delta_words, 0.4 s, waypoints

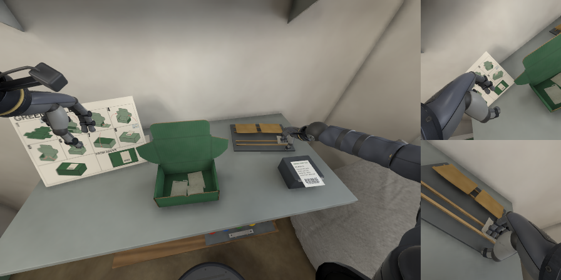R 380 561 541, 0 100 7, -1 -7 100, 30, tips 15 17 126, 21 62 126, 4 62 126, -13 61 122, -28 63 109. L -309 251 270, 0 100 0, 16 0 -99, 40, tips 15 -19 124, 24 -74 125, 6 -74 125, -10 -40 66, -21 -39 60. Base. Camera 1426, 0 70 71, 100 0 0

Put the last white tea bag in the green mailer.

R left 1 up 2 away 8 tipnear 11 close 17t500507499i500489500m500490500r500492500l500492500 L down 1 away 2 tipaway 0 open 1t500500500i500500500m500501500l500500500 B500500500
